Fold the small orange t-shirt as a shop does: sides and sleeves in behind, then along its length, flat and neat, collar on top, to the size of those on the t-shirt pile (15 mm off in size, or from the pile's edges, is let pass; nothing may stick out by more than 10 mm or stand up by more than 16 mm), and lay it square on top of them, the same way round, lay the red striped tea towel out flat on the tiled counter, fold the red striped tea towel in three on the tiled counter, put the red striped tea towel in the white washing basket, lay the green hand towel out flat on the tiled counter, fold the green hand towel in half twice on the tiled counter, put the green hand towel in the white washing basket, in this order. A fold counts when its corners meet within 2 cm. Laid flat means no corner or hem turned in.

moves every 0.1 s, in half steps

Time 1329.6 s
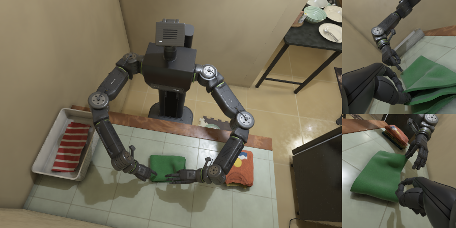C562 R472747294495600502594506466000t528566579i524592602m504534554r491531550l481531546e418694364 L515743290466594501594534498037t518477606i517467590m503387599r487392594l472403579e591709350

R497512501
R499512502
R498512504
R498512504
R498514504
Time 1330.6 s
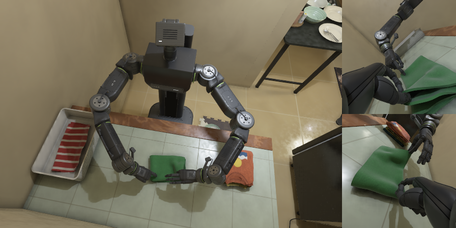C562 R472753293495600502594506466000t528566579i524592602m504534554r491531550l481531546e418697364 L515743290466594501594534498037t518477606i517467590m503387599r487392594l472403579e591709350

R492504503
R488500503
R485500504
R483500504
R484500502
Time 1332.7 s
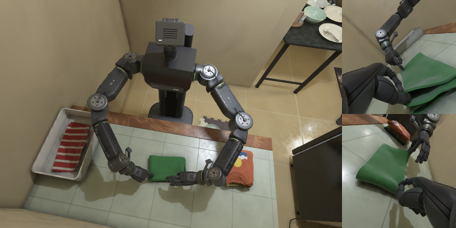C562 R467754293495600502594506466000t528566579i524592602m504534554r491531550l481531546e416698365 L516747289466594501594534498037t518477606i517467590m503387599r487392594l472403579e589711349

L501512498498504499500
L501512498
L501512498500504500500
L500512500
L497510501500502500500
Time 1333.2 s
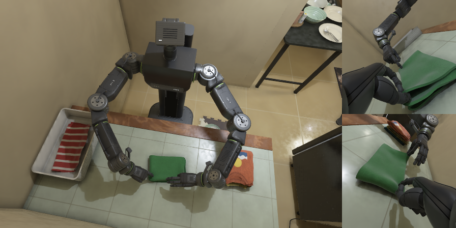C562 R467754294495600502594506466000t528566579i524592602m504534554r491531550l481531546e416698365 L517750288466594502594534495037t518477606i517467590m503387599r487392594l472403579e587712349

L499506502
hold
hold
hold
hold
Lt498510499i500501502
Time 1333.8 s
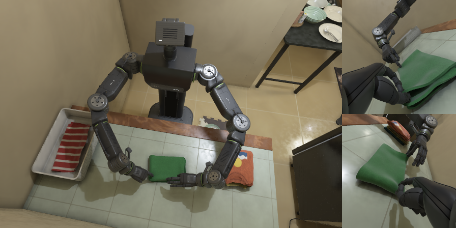C562 R467754294495600502594506466000t528566579i524592602m504534554r491531550l481531546e416698365 L517751288466594502594534495037t518477606i517467590m503387599r487392594l472403579e587713349

Lt499503499i500488508
Lt499496499i500488508
Li500488507
Li500487505
Li500486505
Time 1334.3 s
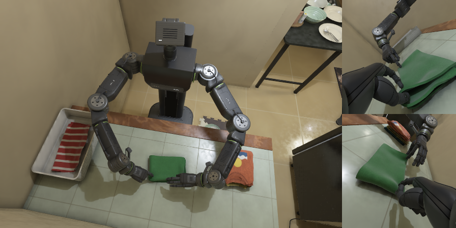C562 R467754294495600502594506466000t528566579i524592602m504534554r491531550l481531546e416698365 L517751288466594502594534495044t517475605i517450601m503387599r487392594l472403579e587713349

Li501486504
Li501485503
Li501485501
Li501485500
Li501485499
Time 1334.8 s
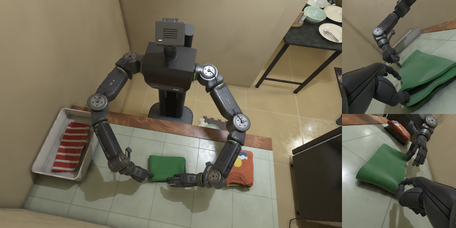C562 R467754294495600502594506466000t528566579i524592602m504534554r491531550l481531546e416698365 L517751288466594502594534495055t517474605i518426605m503387599r487392594l472403579e587713349

Li501485498
Li500485497
Li501485496
Li501486495
L501498503i501489495
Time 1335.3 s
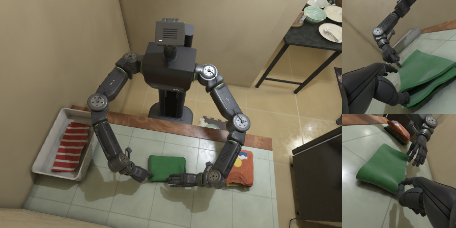C562 R467754294495600502594506466000t528566579i524592602m504534554r491531550l481531546e416698365 L517751288466594502594534495067t517475605i520401599m503387599r487392594l472403579e587713349

L504498502500502500500i500491495
L506496502i500494497
L507496503i500496498
L509496504i500498499
L510498502t500499500
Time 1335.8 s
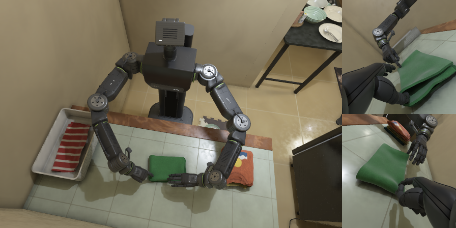C562 R467754294495600502594506466000t528566579i524592602m504534554r491531550l481531546e416698365 L518751288466594502594534494072t517475605i520393595m503387599r487392594l472403579e588712349

L510498502
L512498503
L514498504
L514496502
L516496503t500501500
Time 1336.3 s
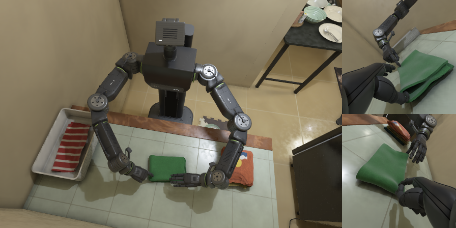C562 R467754294495600502594506466000t528566579i524592602m504534554r491531550l481531546e416698365 L521751288466594502594534494071t517474605i520393594m503387599r487392594l472403579e589713349

L517496501
L519498502
R499496502 L518496503
R499492502 L520494504
R499486502 L521490507
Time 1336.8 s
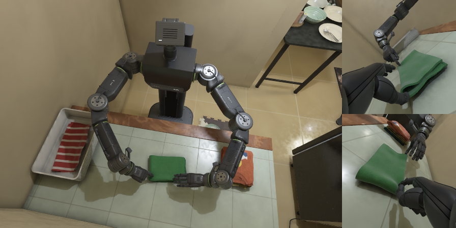C562 R467753293495600502594506466000t528566579i524592602m504534554r491531550l481531546e416698365 L525750288466594502594534494072t517475605i520393594m503387599r487392594l472403579e591712350

R500480504 L521486507
R500476504 L522484509
R498474504 L522482509
R496474505501504498500 L523480512
R492474509499508497500 L523478512
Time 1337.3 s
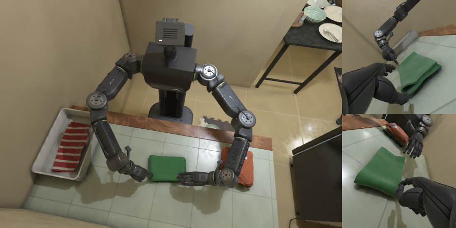C562 R467748294495600502593505465000t528566579i524592602m504534554r491531550l481531546e415696365 L530747289466594502594534494072t517475605i520393594m503387599r487392594l472403579e594711352

R487474516499512497500 L522476514
R479476524499512497500e467478521 L522476516
R474476530499512497500e463474525 L521476518e519484512
R471476533499512497500 L520476519
R470478535501512498500 L520474519
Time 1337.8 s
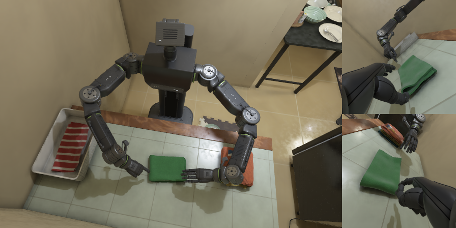C562 R462744299497600501590503456000t528566579i524592602m504534554r491531550l481531546e407690370 L535742292466594502594534494072t517475605i520393594m503387599r487392594l472403579e599709355

R469480537501510498500 L518476519
R475484528501508498500 L513480514
R483490519 L509488510
hold
hold
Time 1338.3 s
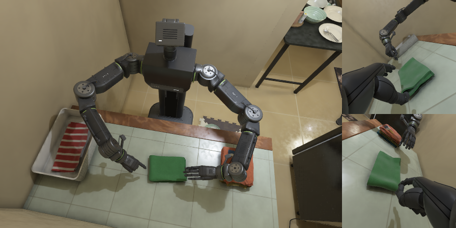C562 R459741303498600501588503453000t528566579i524592602m504534554r491531550l481531546e401688375 L537739294466594502594534494072t517475605i520393594m503387599r487392594l472403579e602707358

hold
hold
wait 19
L482498507499502497500t497517500i499512507m500521506r502521509l504508506
L464498513499504493500t496519500i498526511m500531507r502527509l505515510
L448500519497506488500t496516499i498527509m500529504r502525505l504516510
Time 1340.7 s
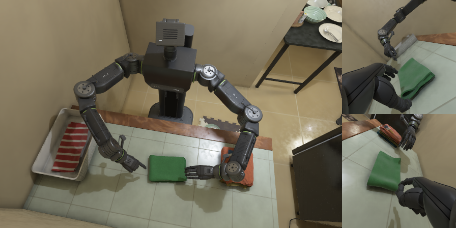C562 R459741303498600502588503453000t528566579i524592602m504534554r491531550l481531546e401688375 L534739295468595502595532493065t514490605i518411604m504412605r489414602l476414587e601707357

L440500522497506486500t498508499i499522504r501514501
L435502524498506484500i500513501m500510500r500512500l501507503
L431502525498508484500t500501500i500504500m500505500r500505500l500507502
L428504526496508483500t500498500i500503500m500505500r500505500l500503501e467482475
L428508526497510481500t500499500i500499500m499500500r500502500l500504501e460482472
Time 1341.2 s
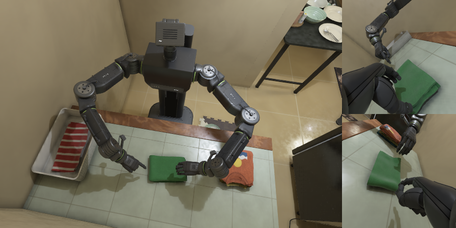C562 R459741303498600502588503453000t528566579i524592602m504534554r491531550l481531546e401688375 L521740300480598502597520487054t513494605i518428606m504426605r490428602l477425591e596705353

L430508527497510481500t500490500i500504500m500502500l500502500
L433510525497510481500t500499500i500501500m500502500
L435514524496508483500t500491500i500505500m500504500
L439516522496508483500t500503500i500499500m500502500
L444524519497508486500i500499500
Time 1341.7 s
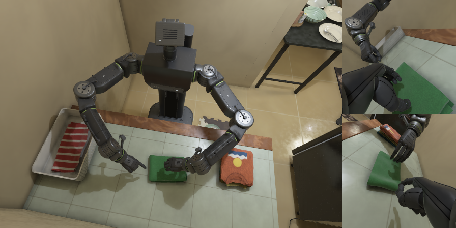C562 R459741303498600502588503453000t528566579i524592602m504534554r491531550l481531546e401688375 L507744304493600501598507480046t513488605i518430606m503429605r490429602l477427592e587702347

L449530517497508488500
L456534516498508490500
L464532513497506492500
L476522509
hold
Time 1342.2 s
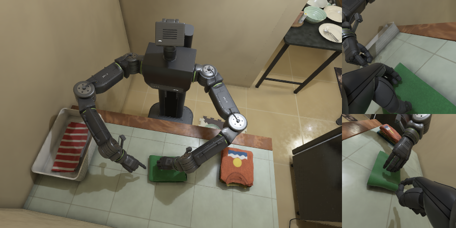C562 R458741303498600502588503453000t528566579i524592602m504534554r491531550l481531546e401688375 L499750306500600500597500476049t513491605i518430606m503429605r490429602l477427592e580704344

hold
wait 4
L502500501
L504500502
hold
hold
